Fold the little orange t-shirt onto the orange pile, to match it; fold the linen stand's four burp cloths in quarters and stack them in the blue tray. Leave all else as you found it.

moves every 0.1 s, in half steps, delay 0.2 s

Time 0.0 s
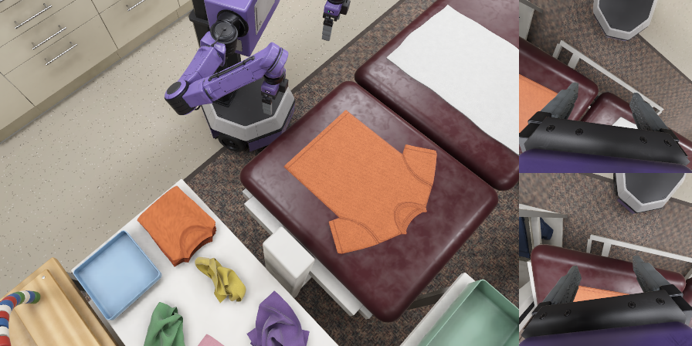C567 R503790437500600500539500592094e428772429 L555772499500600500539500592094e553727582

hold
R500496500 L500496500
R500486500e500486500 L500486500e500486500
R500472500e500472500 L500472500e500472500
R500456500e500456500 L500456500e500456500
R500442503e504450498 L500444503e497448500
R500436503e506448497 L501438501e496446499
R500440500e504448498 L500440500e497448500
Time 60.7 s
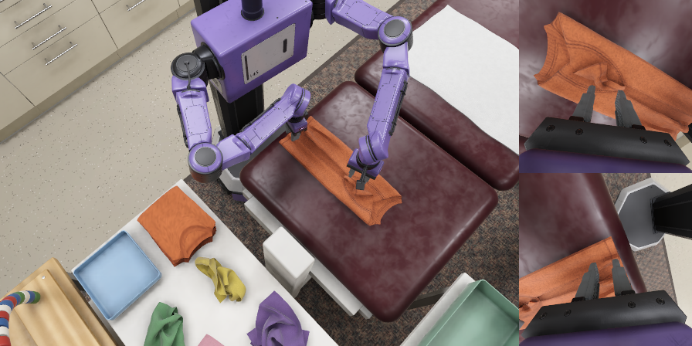C567 R520806411500600500448500586030e456744357 L571805368500600501417500556038e590729446

R497504492499466499500e492516500 L469508457499536499500
R497502494 L481506474
L493502490497510500503
hold
L501498501500500500500
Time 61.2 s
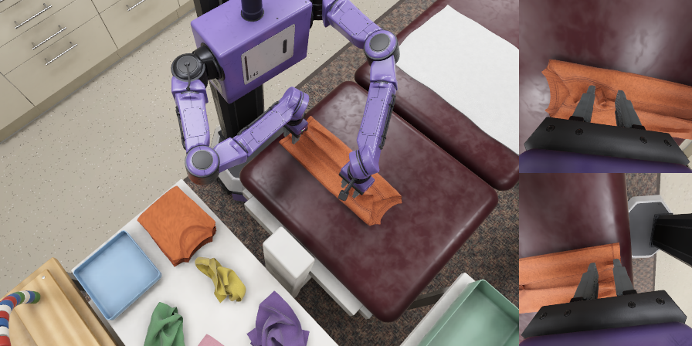C567 R519807410501600500432500573030e454747356 L566806360501600501432500573040e582732439

hold
hold
hold
L500500500
hold
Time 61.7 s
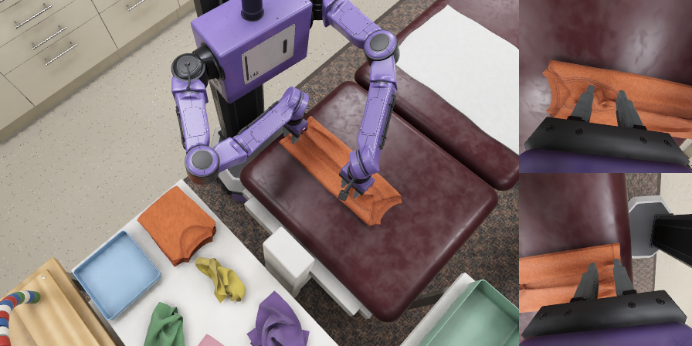C567 R519807410501600500432500573030e454747356 L566806360500600501432500573041e582732439

hold
L491516497500500500497
L484534493500500500496
L477546492
L479548493
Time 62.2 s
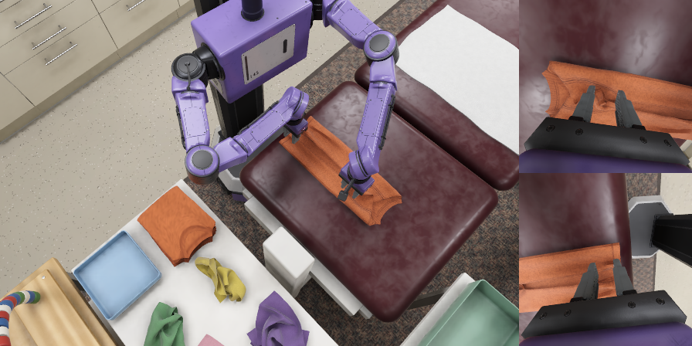C567 R519807410501600500432500573030e454747356 L565808359500600501432500573037e581733439

L493534502
L510520515
L525506524
L529504528
L530502529
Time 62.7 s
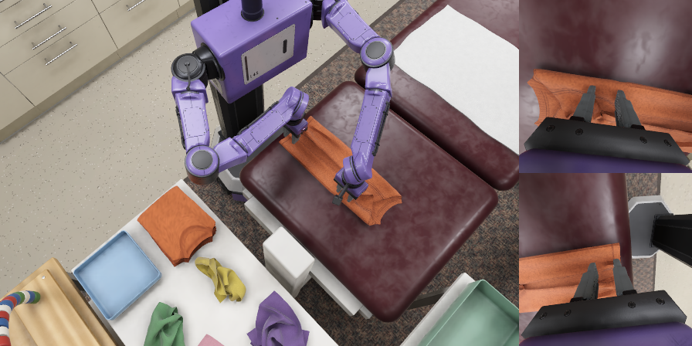C567 R519807410501600500432500573030e454747356 L564815360501600501432500573037e582737439

L530504529
L530502529
L530502529
L533500529
L533498529
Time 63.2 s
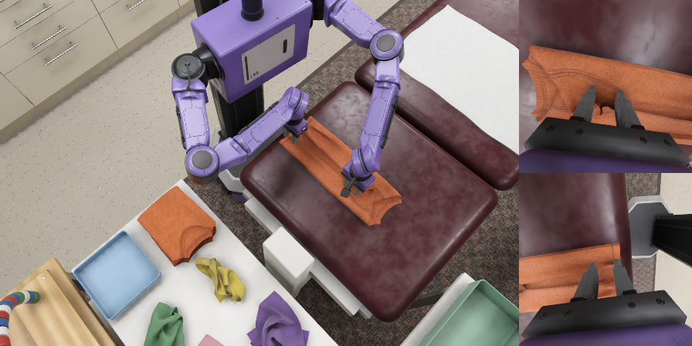C567 R519807410501600500432500573030e454747356 L571816366501600500432500573037e589735444

L533498529
L533498529
L533500529
L533500529
L533500529
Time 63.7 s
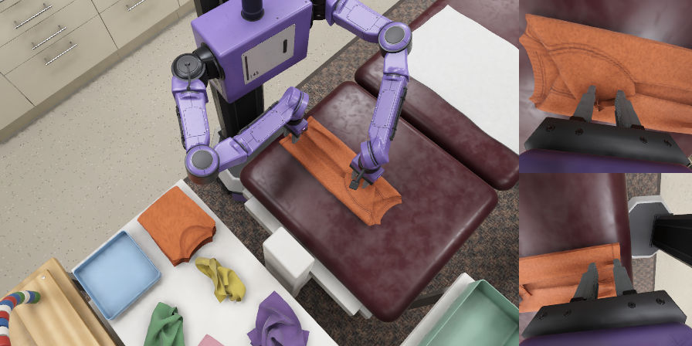C567 R519807410501600500432500573030e454747356 L578816373501600500431500573037e595734450

L533498529
L532496530
L532496528
L533496529
L530494529
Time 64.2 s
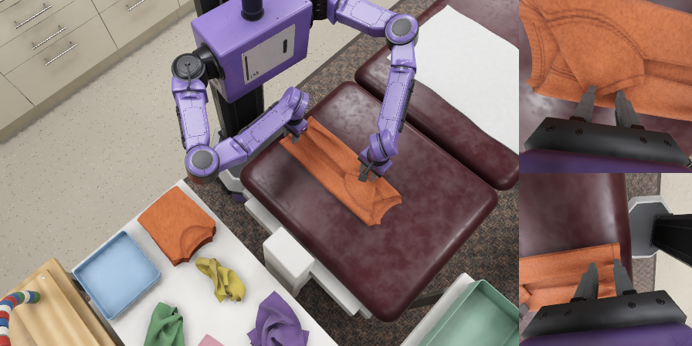C567 R519807410501600500432500573030e454747356 L585815379501600500432500573037e600732456

L520478531
L509462534
L501446534
L496446533
L498460523
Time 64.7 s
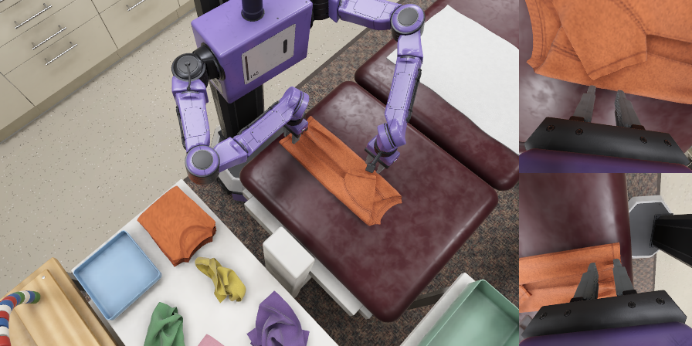C567 R519807410501600500432500573030e454747356 L589810385501600500432500573037e604728463

hold
hold
hold
B499500501
B495500511
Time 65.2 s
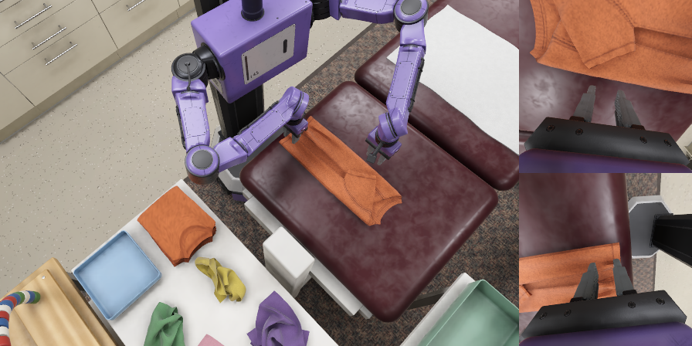C567 R519807410500600500432500573030e454747356 L589805388500600501432500573037e605725467

B489500528
L502498504 B484499543
R500498506 B482499545
B486500534
hold
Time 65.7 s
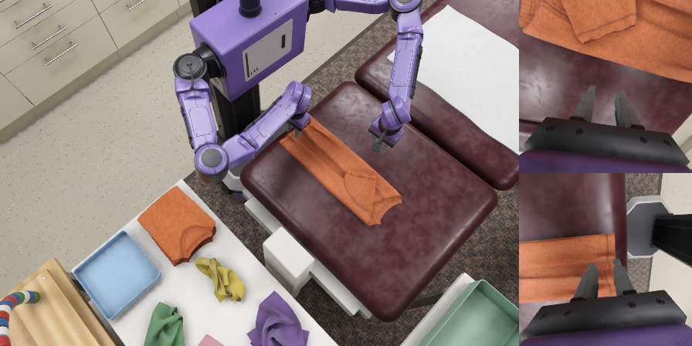C567 R522807419500600500424500565030e463747359 L594805405500600501424500565037e602725484

L497502492
R501502493501500501500
hold
hold
hold
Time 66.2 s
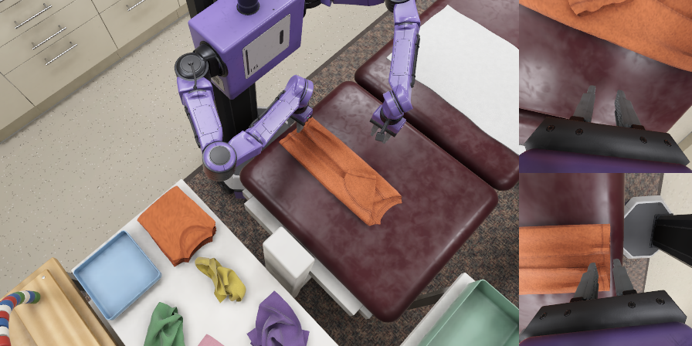C567 R523807421500600500423500564030e465747360 L595805408500600501423500563037e601725488

hold
hold
hold
R499500501
hold
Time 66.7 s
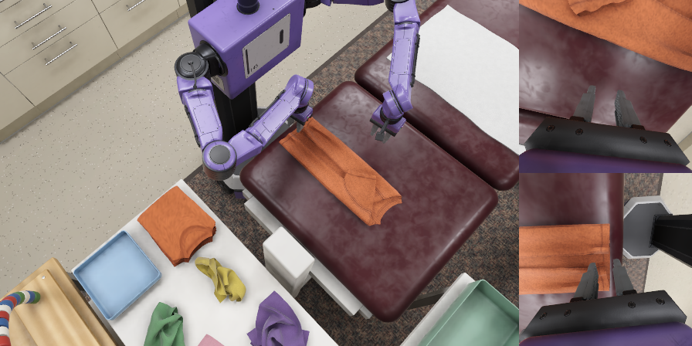C567 R523807421500600500423500564030e465747360 L595805408500600501423500563037e601725488

hold
L493500502
R497502492503502497500 L463504512496502504500
R493504485506504494500 L430508524489504509497
R491506478507506493500 L402512533486506512500
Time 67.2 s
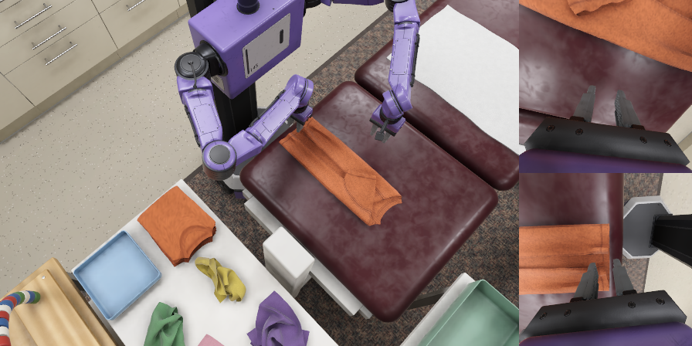C567 R522807421500600500423500564030e465747359 L593805409500600500423500564037e601725489

R490508476508508491500 L390510536486508514500
R490508476508508491500 L389510538486508514500
R491508478510508493500 L390512536486508514500
R492508476508506491500 L389512538485508516500
R491508478507506493500 L389512538485508516497
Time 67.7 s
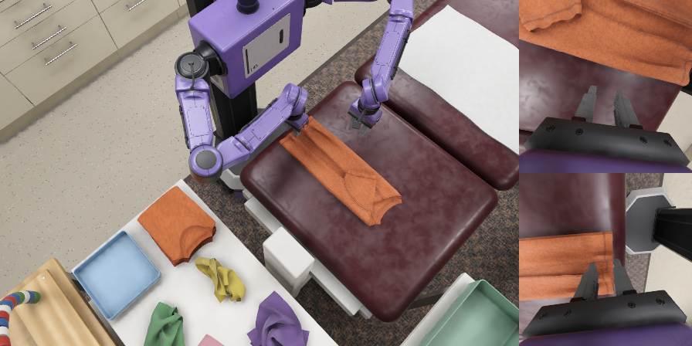C567 R520809416506600506426500568030e454750357 L571807417491599490426500568034e604728497

R490508476508506491500e445516500 L389512538485506516500
R490506476510508493500e442516500 L389512538486506514500
R491508475510508493500 L389512538486506514500
R491506478507508493500 L396510536486508514500
R494506483 L426506526
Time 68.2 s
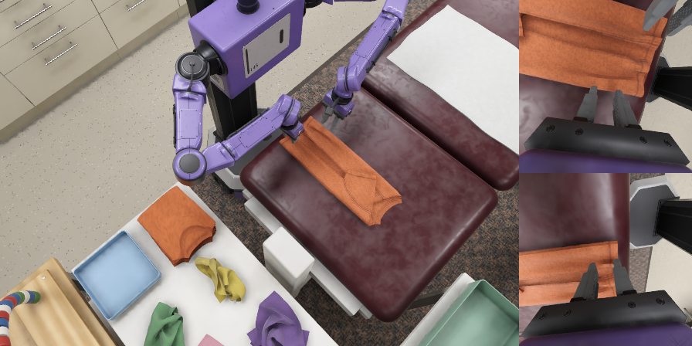C567 R518810411513598512430500571030e442753357 L548810425480596480430500571031e605732501

R497502492503502497500
hold
hold
hold
hold
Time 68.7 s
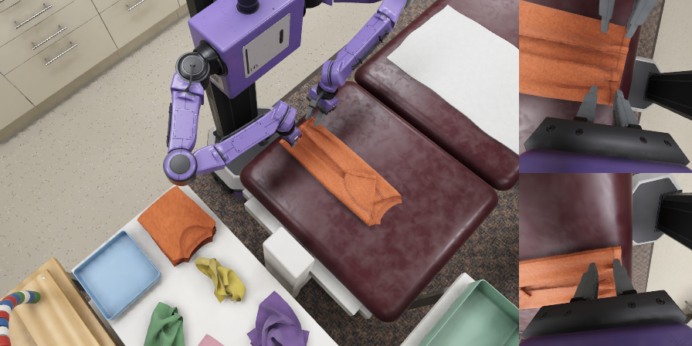C567 R518811409515598514432500573030e437753357 L538811428475594477432500573031e605734501

R501520501500500500506 L501518499500500500504
R503538503 L501536496
R503542503 L501540496
R501532501 L501530499
R501520501 L500520500
R500516500 L500516500
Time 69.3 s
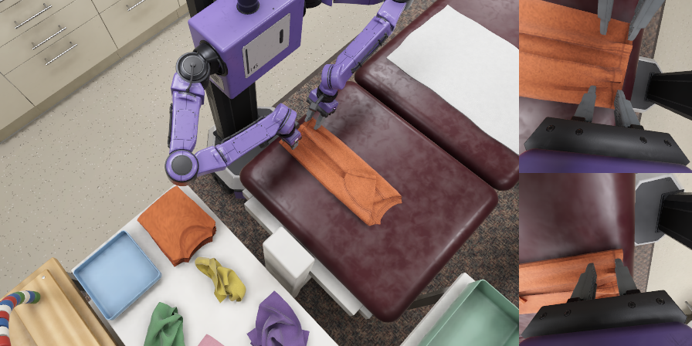C567 R518816409515598515432500573036e438756358 L539816427475594477432499573035e605737499

R501512499 L500512500
R503508497500500500493 L503508497500500500494
R504506496 L504506496
R504506496500500500494 L504506496500500500494
R504506493e502510504 L506506494
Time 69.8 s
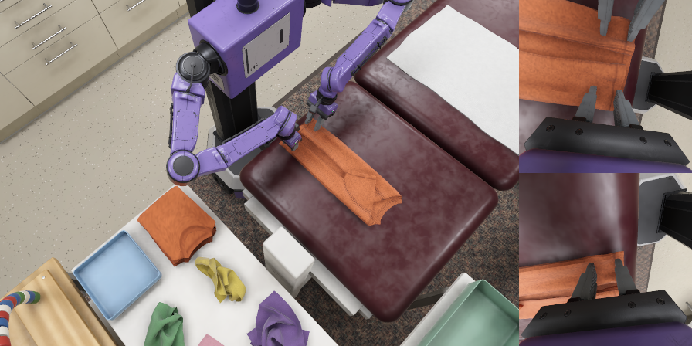C567 R518818409515598514431500573029e439756358 L539818427475594477432500573029e605738499

R504506493500500500494 L504506496500500500494
R504506493 L506506494
R506506494500500500494 L506506494500500500493
R507506493 L506506494
R506506494500500500494 L506506494500500500494
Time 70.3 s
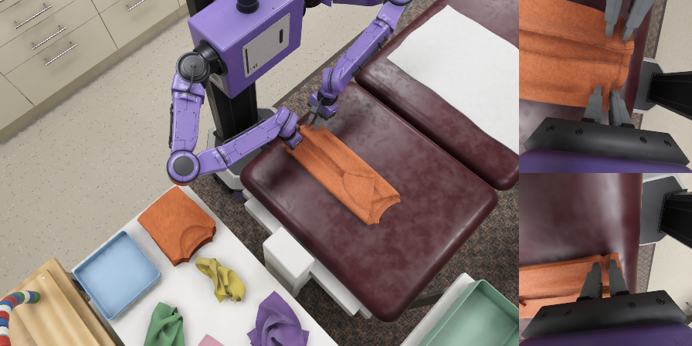C567 R519818408515598514431500573012e438757358 L539818426475594476432500573012e605738499

R506506494500500500494 L506506494500500500494
hold
R503506494
L504506498
hold
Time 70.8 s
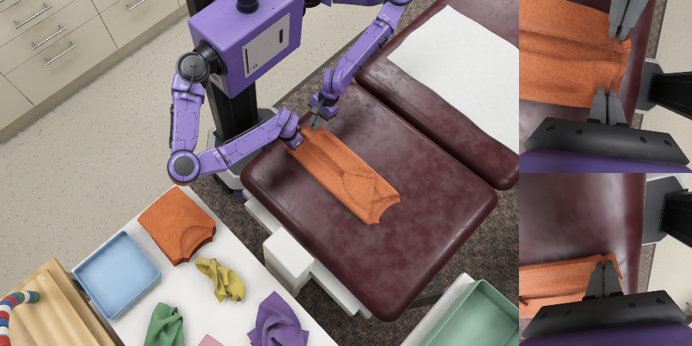C567 R520818407515598514431500573006e439757358 L540818426475594476432500573007e605738499

hold
hold
R497482503 L499484504
R493460507 L495462509
R490440510 L489442514
R488432513e497468494 L485432516e502474521
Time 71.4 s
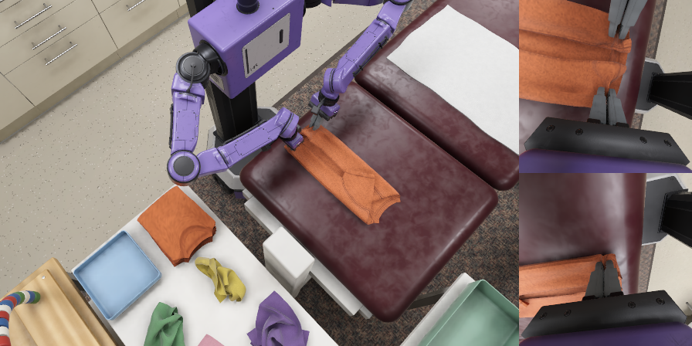C567 R520816408515598514431500573006e439756358 L540816426475594476432500573007e605736500

R489430512503500503500e501470496 L486432514503500503500
R490430510506500506500e504466496 L490432510506500506500
R493432507507500507500e508466497 L493434507507500507500
R493432507507500507500e504464496 L494432506507500507500
R493434507507500507500e506466497 L493432507507500507500
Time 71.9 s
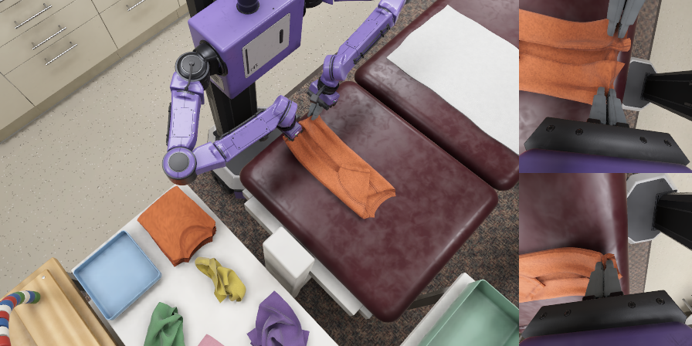C567 R517801410514598516432497573006e439748357 L538801429473594478432497573007e605731503

R494432506509500508500e510466498 L494432506507500507500
R499430501510500510500 L499430501510500510500
R506424494513500512500 L504426496514500511500
R508422491514500514500 L508422491514500514500
R510424490514500514500 L510424490514500514500
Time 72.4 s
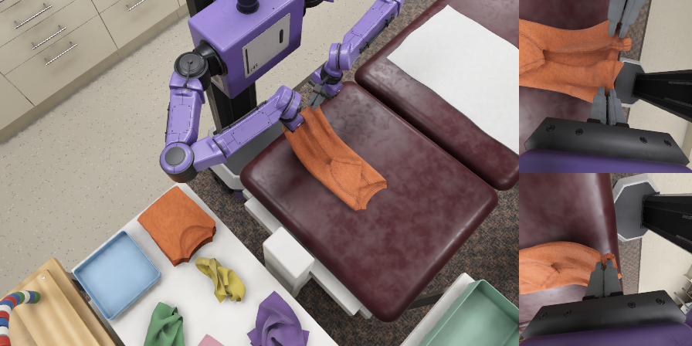C567 R517786410508597523432488572006e440741356 L537786430467593484432488572007e605726505

R506446494510498510490 L507446493510500510500
R504472498 L503472497
hold
hold
hold
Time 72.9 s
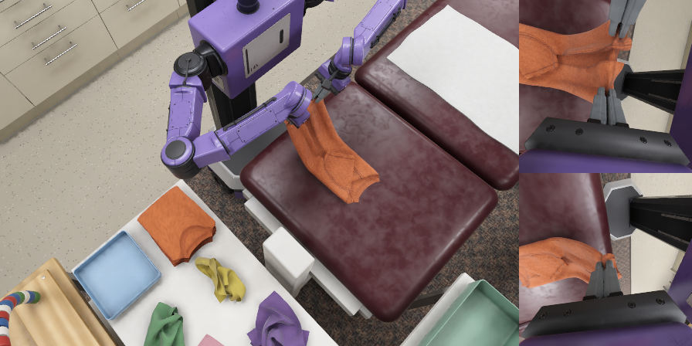C567 R518776409501596529433479571005e443735356 L538776428462592491433479571006e604723505

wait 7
R488500513503500503500e496508499 L488500513503500503500
R475500526504500504500e494506500 L475500526504500504500
R463500536504500507500e492502500 L464500538506500506500
R464500535506500508500 L467500535506500506500
R492498509507500507500 L492498509506500506500
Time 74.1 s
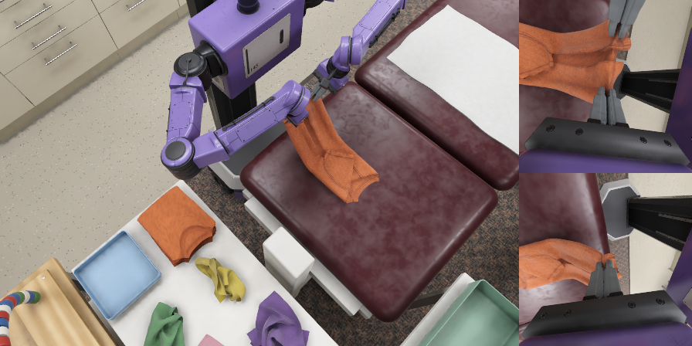C567 R515776412500595531433477571005e442735356 L535776431460591492433477571006e604723505

R524498475506500506500 L524496475506500506500
R547496451506500506500 L547496451506500506500
R555496442504500504500e533504501 L555496442
R555494442504500504500e535508501 L555496442504500504500
R554498444503500503500 L554498444504500504500
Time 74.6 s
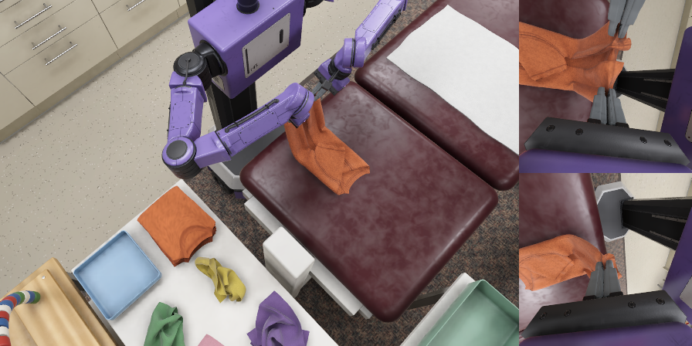C567 R519775408495594535434471569005e445735356 L539775427457590496434471570006e604724503

R550512448504500504500 L550512448504500504500
R546532452506502506500 L546530452506500506500
R543546455506500506500 L543544458507500507500
R540550458507500507500 L540550458507500507500
R540550458506500506500 L540550458506500506500
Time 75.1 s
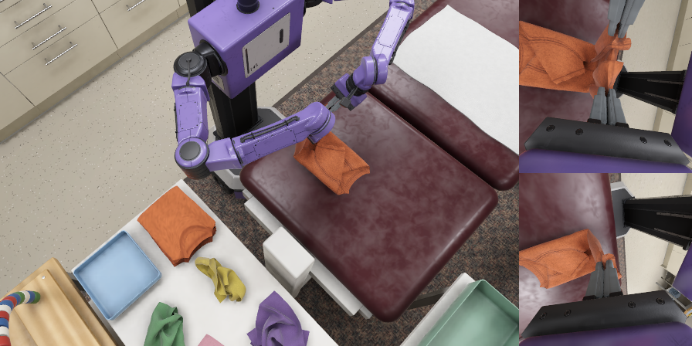C567 R529779397492592539436466568005e452738357 L549779416453588500436466568006e603726495

R539550460507500507500e537532508 L540550458506500506500
R540550458506500506500 L540550458506500506500
R540550458507500507500 L540550458507500507500
R540552458506502506500 L540552458506500506500
R539554460506502506500 L539552460506500506500
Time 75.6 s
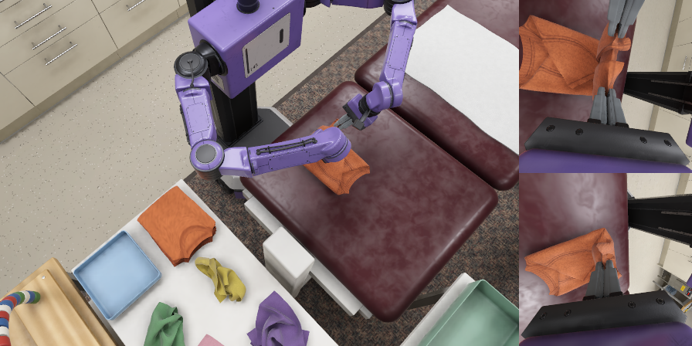C567 R538790388487589544437459566005e461743358 L558790407448586505438459567006e601731486

R539554460504500504500 L539554460504498504500
R539556460504500504500 L539554460504498504500
R539556460504500504500e553532526 L539556460504500504500
R539556460504500504500 L540554458504500504500
R539556460504500504500 L539556460504500504500
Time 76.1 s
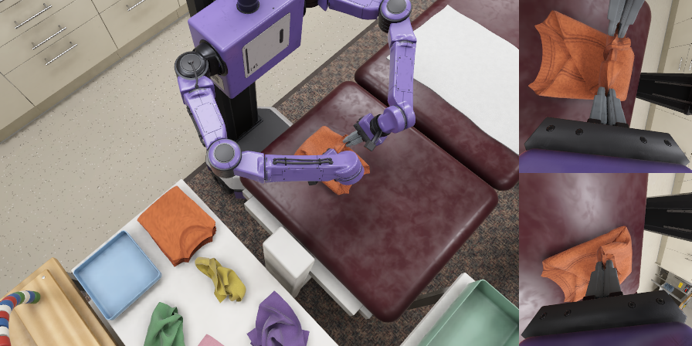C567 R546801379484586548439453564005e472748362 L566801398445583508440453565006e596738476

R537552461503500503500 L537552461506498503500
R526538473 L526536473
R514518486499500501500
hold
R500500500 L500500500
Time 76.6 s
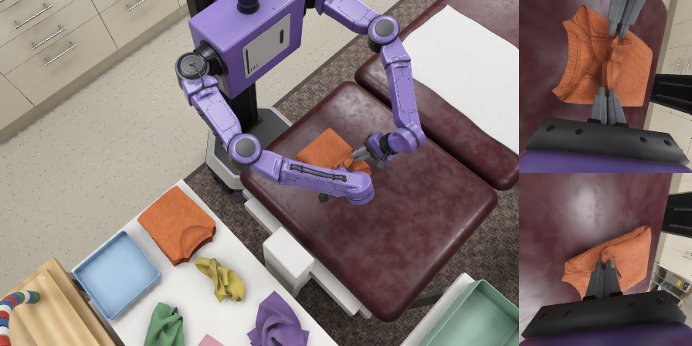C567 R553811372481584550440450563005e483753369 L573811391443581511441449563006e588745465

hold
hold
hold
hold
hold
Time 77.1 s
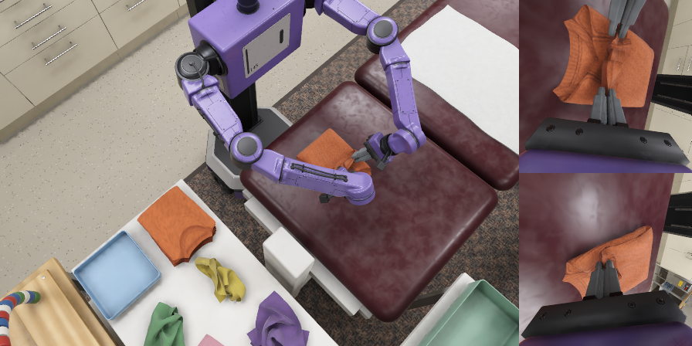C567 R553811372481585550441450563005e484753369 L573811391443581511440450563006e588745465

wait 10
R510504490497500497500 L510504490497500497500
R518506481496500496519 L518506481493500496518
R514502486496500496500 L514504486
R501496499 L501498499
R494494506 L494494506
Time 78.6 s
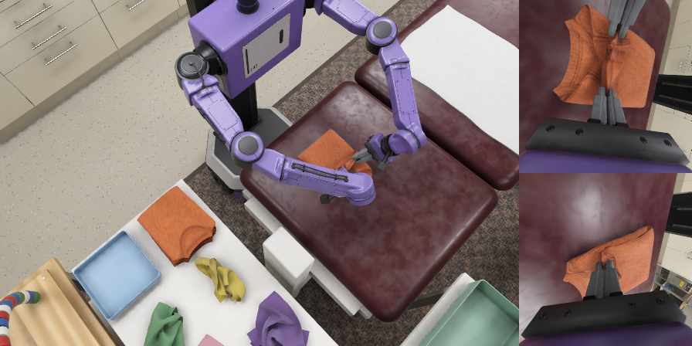C567 R555811370483586548440452564024e486753371 L575811389444582509440452564022e587745463

R496496504497500497500 L496496504499500499500
R508504491490500490500 L507504493493500490500
R519512480483500481500e480508486 L519512480484500482500
R526516473475500476500e473508485 L526516473475500476500
R528514471474500475500e474512486 L530516471473500474500
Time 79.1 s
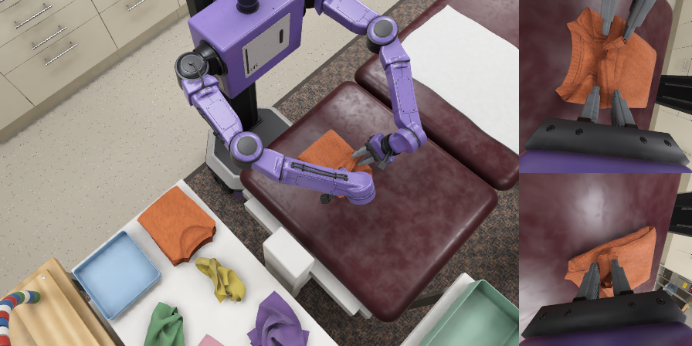C567 R555811370486588545438456565024e483752369 L575811389447584506438456565024e589744465

R529512470475500476500e483504489 L529512470475500476500
R532508467480500481500e491502497 L532506467478500479500
R533506465481500482500 L532504464481500482500
R535504464483500483500 L535504464483500483500
R533502465483500483500 L535504464483500483500
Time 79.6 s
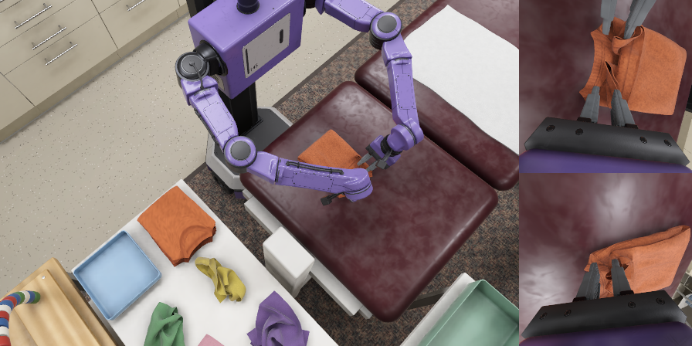C567 R561814363501596529433479571024e480754367 L581814382462592491433479571024e591743468

R532500467483500483500 L532500467483500483500
R521488478484500485500 L521488478484500485500
R510476490487500485500 L508476491487500488500
R500466500488502486500 L500466500488500489500
R496462504488500489500e466492481 L496460504488500489500
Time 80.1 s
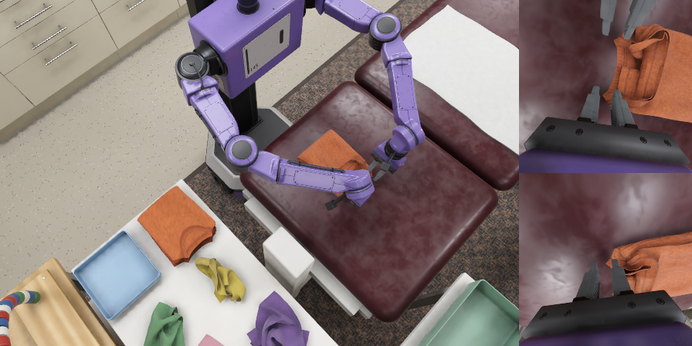C567 R568814357512598517431495572024e479752366 L588814376473594480432496573024e591743468

R496460504488500489500 L496460504487500490500
R497462503490500490500 L499462504489500492500
R499474501 L497474503493500493500
R499486501497500497500
hold
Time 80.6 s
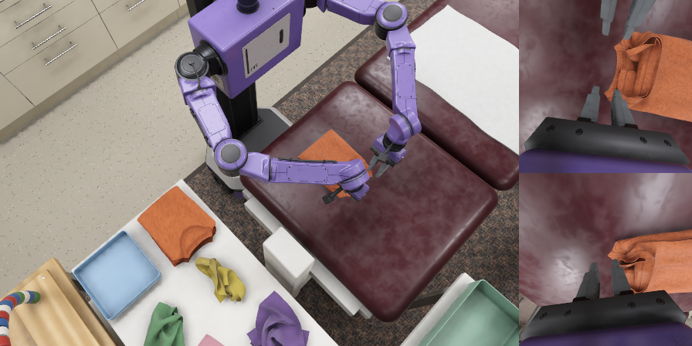C567 R567806357520598509432508573024e472750363 L587806376480594471432507573024e595737474

hold
hold
R495498511501514501504 L510496518504486501504
R488496521503530503509 L519494535508474500509
R484496529503540503500 L527490550511464500500
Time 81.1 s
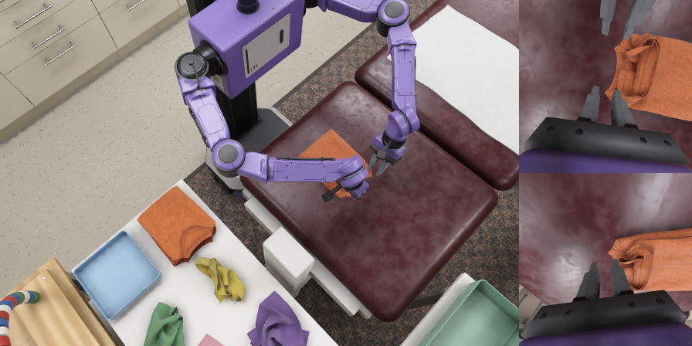C567 R567805357521597508432508573024e472749362 L587805376481594471432509572024e596737475

R484494531503544503504 L528490555513462498504
R484494531504544504500e484490493 L528490555513460498500
R482496530504544504504 L529490553514460500504
R482496530504544504500 L527490553514460500500
R484494531504542504505 L528490555514462500505
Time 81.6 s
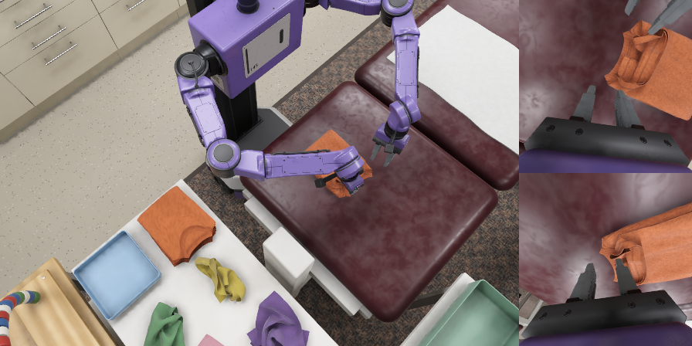C567 R564804363521598504456505590041e468747361 L593803387489596474415504552041e600732483

R484494531504542504500 L528490555514462500500
R484494531504544504504e494486497 L528490555514462500504
R482496530504544504500e494486497 L528490555513460498500
R482496530504544504500e499488499 L525492552513460498500
R486500529503540503500 L521494542511460500500
